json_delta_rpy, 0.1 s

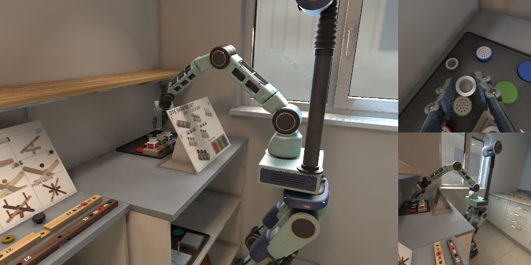R 740 -190 107, 49 -47 -73, -70 -72 0, 36. Base. Camera -112 1197 534, 38 -88 -28, -92 -40 1

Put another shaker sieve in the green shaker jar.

{"arm": {"position": {"x": -12.6, "y": 19.3, "z": 5.8}, "rotation": {"roll": 0.2, "pitch": 0.2, "yaw": -2.7}, "grip": 0.24}}
